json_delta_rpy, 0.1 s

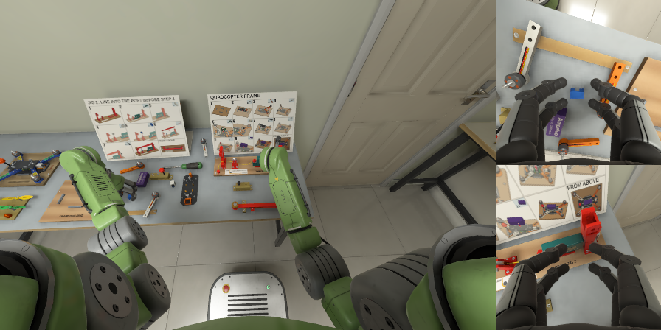R 589 -129 109, 60 -15 -79, -26 -97 -1, 32, tips 19 -24 147, 18 24 147, -18 24 147, -18 -24 146. L 463 507 46, 0 -1 -100, -25 97 -1, 35, tips 18 26 147, 18 -25 147, -18 -25 147, -18 25 147. Base. Head -2 54. Camera 107 0 740, 59 -2 -81, -3 -100 0

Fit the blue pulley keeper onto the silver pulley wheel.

{"right": {"rotation": {"roll": -0.2, "pitch": 0.2, "yaw": -0.1}}}
